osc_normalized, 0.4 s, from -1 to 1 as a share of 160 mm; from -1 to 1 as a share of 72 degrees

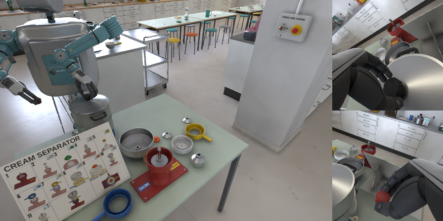R 483 -120 361, -17 47 -87, 94 35 0, 20, tips 15 28 124, 21 63 126, 5 63 125. L 433 95 304, 0 0 -100, -69 -72 0, 44, tips 15 -17 124, 21 -76 125, 4 -76 126. Base. Camera 1406 126 824, -75 33 -57, 40 92 0

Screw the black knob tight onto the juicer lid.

[0.000, 0.000, 0.000, 0.000, 0.000, 0.000, 0.89, 0.000, 0.000, 0.000, 0.000, 0.000, 0.000, 0.000, 0.000, 0.000, 0.002, -0.002, -0.001, -0.004, -0.001, 0.031, 0.07, 0.000, 0.000, 0.000, 0.000, 0.000, 0.000, 0.000, 0.000, 0.000, 0.000, 0.000, 0.000]
